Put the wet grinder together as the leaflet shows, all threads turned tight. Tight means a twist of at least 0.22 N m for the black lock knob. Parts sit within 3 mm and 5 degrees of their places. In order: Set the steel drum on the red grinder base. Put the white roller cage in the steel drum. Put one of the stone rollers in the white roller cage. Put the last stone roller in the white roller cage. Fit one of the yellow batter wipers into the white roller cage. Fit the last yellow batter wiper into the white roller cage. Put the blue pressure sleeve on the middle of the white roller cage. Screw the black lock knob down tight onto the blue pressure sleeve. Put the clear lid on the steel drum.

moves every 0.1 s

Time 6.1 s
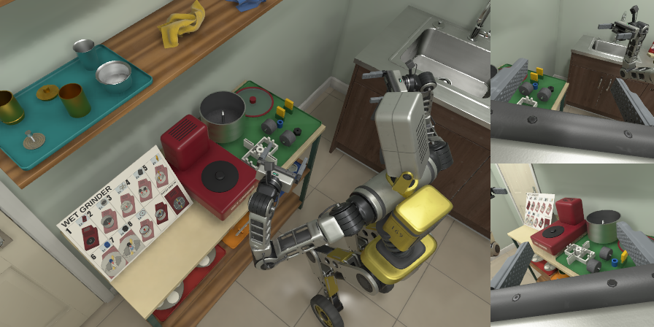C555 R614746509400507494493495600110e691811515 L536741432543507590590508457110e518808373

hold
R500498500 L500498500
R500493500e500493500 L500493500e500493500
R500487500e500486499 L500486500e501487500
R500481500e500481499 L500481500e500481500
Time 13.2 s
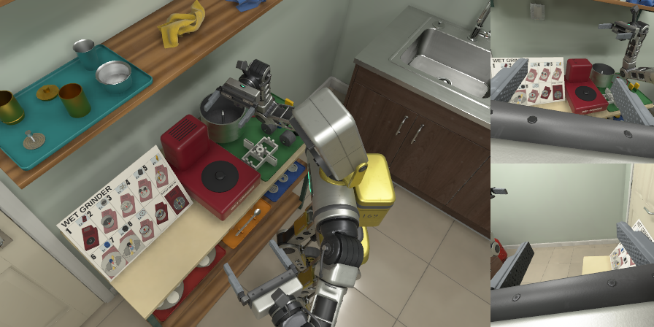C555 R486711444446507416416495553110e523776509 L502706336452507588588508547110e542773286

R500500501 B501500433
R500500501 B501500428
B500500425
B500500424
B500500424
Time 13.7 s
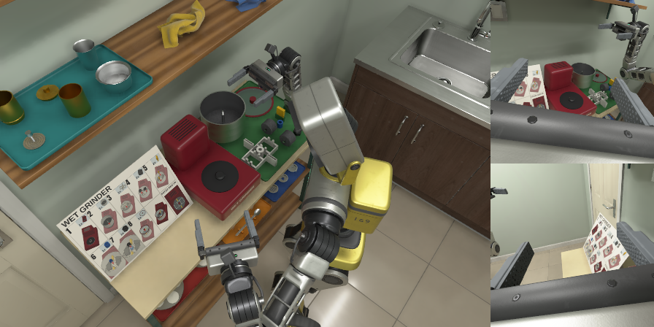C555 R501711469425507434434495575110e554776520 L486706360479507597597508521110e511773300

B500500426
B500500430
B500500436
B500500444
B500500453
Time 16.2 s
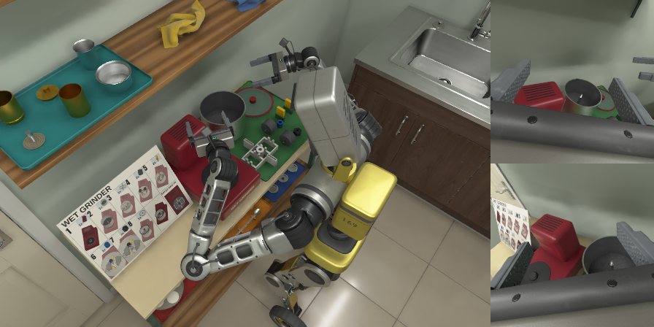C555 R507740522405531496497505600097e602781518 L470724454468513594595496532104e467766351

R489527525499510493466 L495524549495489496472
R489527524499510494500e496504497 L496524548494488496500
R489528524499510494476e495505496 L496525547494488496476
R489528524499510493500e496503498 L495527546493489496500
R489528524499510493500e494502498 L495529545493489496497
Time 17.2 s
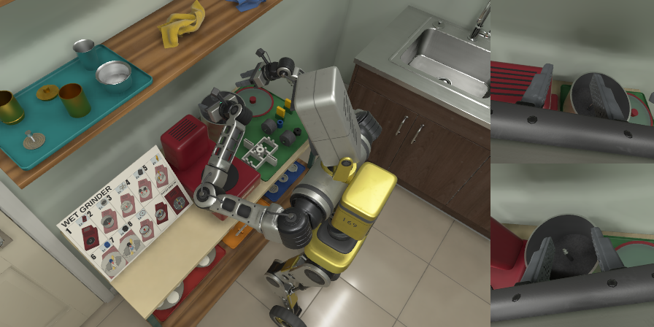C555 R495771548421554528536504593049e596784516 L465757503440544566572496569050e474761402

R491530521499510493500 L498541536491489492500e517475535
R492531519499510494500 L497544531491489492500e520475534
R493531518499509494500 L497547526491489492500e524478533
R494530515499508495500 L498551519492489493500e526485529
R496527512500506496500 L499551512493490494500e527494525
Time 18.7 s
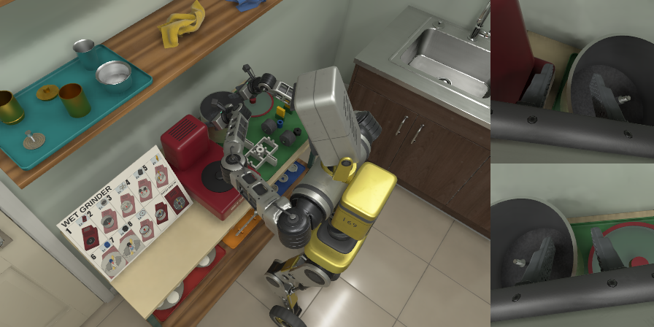C555 R489802561435565541553500585049e587788511 L463802519435564541554500584050e493754425

R496522503 L495522503
R496516502 L496516502
R498509501 L498509501
L499504501
R500501500 L500501501
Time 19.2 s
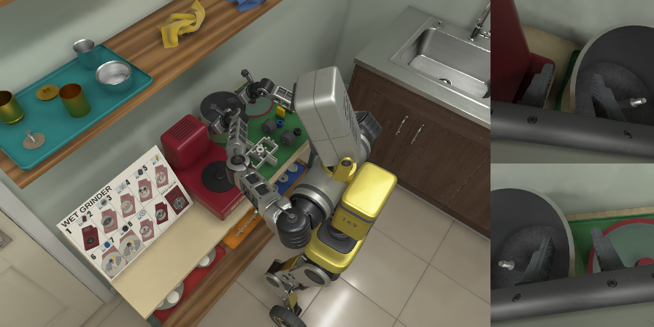C555 R487808561435564541553500585049e586790509 L461808520435564541554500584050e497758427

hold
hold
R500500500500500500460 L500499500500500500460
R500499500500500501460 L500499500500500500460
R500500500500500500460 L500500500500500500462
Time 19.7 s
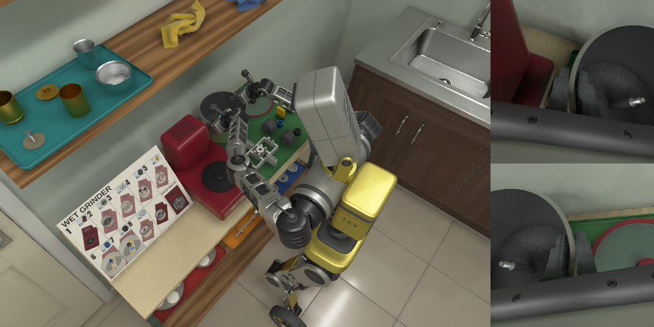C555 R487808561435564541554500584009e586790509 L461808520435564541554500584010e497758427

R501500501
hold
hold
R501499500 L501500500
R501490500 L501492500
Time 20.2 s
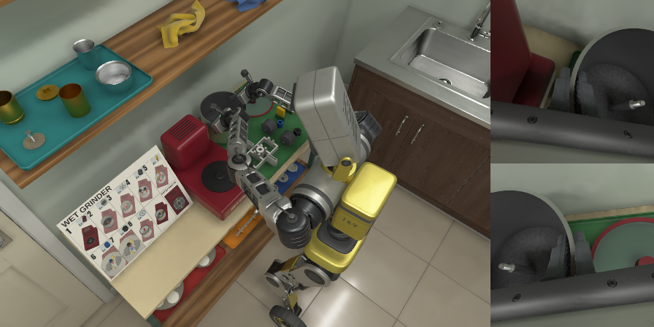C555 R487808561437565542555500583008e586790509 L461808520435564539552500586008e498757428

R501478500 L501480500
R500462500 L500464500
R500451499502498502500 L500454499
R502448498 L502449498
R503451496 L504452495
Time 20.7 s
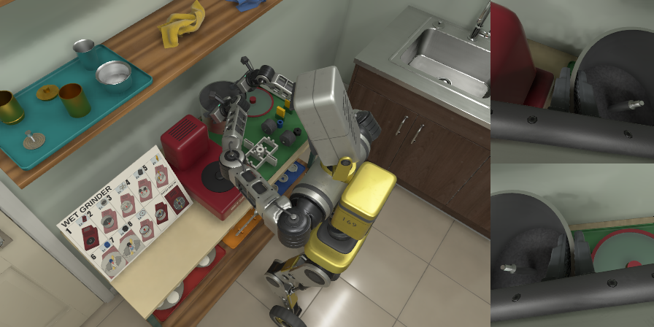C555 R487789561437566541555500584007e584784513 L462789520435565540553500585008e492749426

R509459487502497502500 L511459486500500501500
R517470478501496502500 L519470476500499500500
R522481471501496501500 L526482469501499500500
R524490467502495501500e524511496 L528491465500498500500
R525496466501495501500 L529496463500498500500
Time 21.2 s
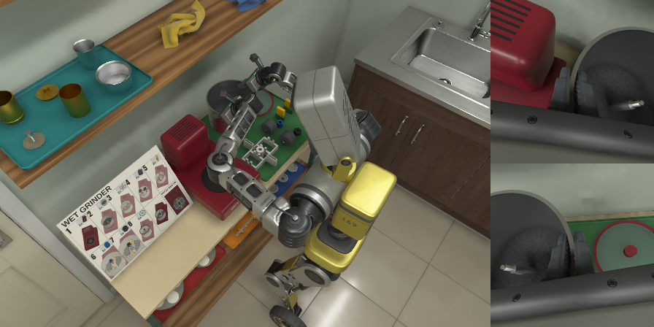C555 R497779548435565538551500586007e590784515 L473779505433564537549500587008e483743419

R525497466501495501500 L529497463500498500500
R524496465501495501500 L529498463500498500500e490489490
R523496464501495501500 L528497462500498500500e492479491
R519496462501495502500 L524496460500497500500e494473492
R513497460501494501500 L520497457500497500500e494470490
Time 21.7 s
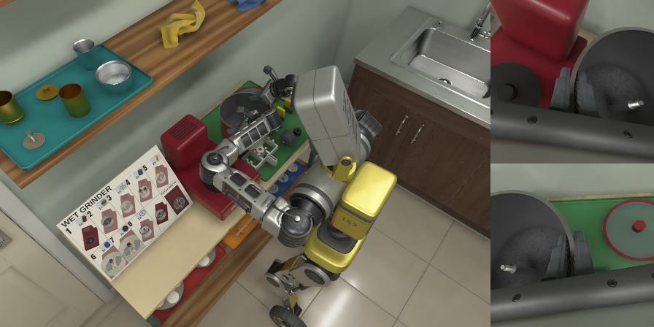C555 R509779529432565534545500589007e602788512 L488779485431564534543500590008e478736413

R505497458501494501500 L512498455500497500500e493470486
R498497457501494501500 L505498455500497500500e493468483
R490497458500494501500 L497498455499496500500e493467480
R484496459500494501500 L490497456499496500500e490475475
R478497461500495501500 L484498459500496500500e485488470
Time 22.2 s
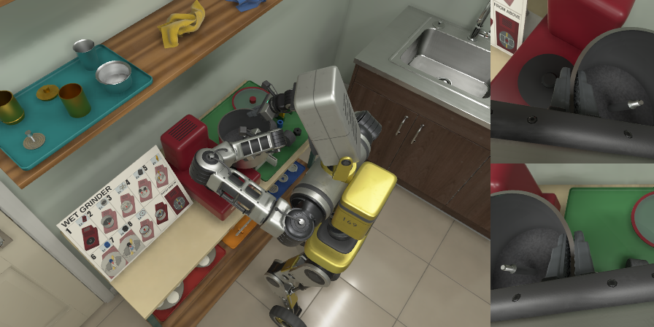C555 R505779507430565529538500592007e595792509 L487779461429564528537500593008e474720404

R474497463501495501500e470497499 L479498461500497499500e483495466
R471496465500495501500e472488505 L476498464500497500500e484496462
R470497466500495501500e471482509 L476498465499497500500e486497462
R470497467500495501500e470481507 L476498465499496500500e488498460
R472497468500495500500e470482504 L477497466500496500500e490499459
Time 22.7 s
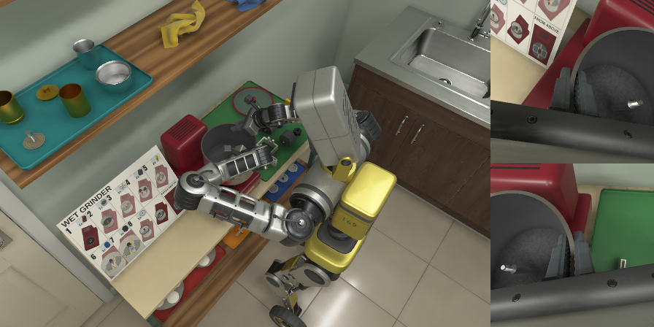C555 R488779488428564524532500595007e578786510 L474779442427564524531499595007e466719383

R477496473500496500500e474486499 L481497471500497500500e494499463
R483496479500496501500e481489499 L486497478499498500500e496499472
R491497489e490493501 L493498488e499499486
Le500499495
L501498500
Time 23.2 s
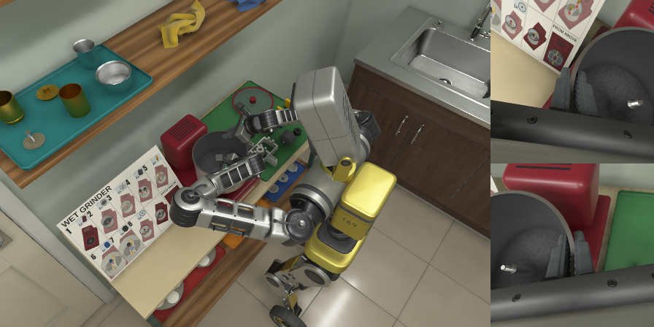C555 R482779481427565522529500596007e568781509 L468779434427564522528500596007e464719371

hold
R501497499 L500499500
R498501501 L497502501
R496505503 L495505503499500501500
R496508503 L495507503
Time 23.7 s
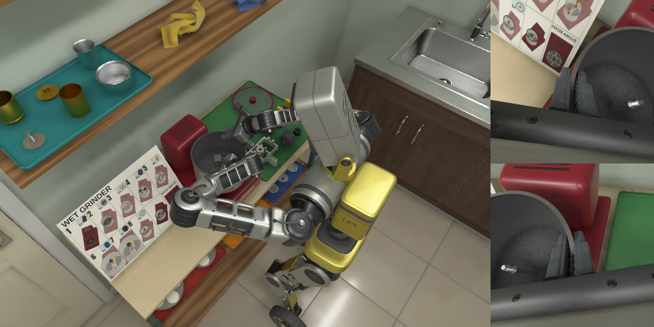C555 R480781482426564522529501596007e569782509 L466781435426564522528500596007e464720371

R498508502 L497507502
R500507501500499500500 L499506501
R501506500 L500506500
R502506499 L501506499
R502505499 L501505499
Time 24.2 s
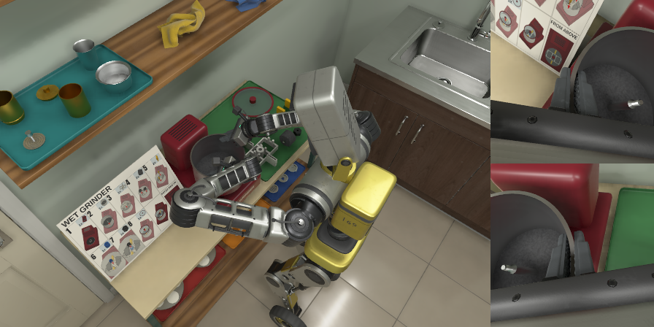C555 R479786483426564522529501596007e571784508 L466786436426564522529500596007e463723373

R502502499 L501502499
R501502499500499500532 L500503499499500500533
hold
hold
hold
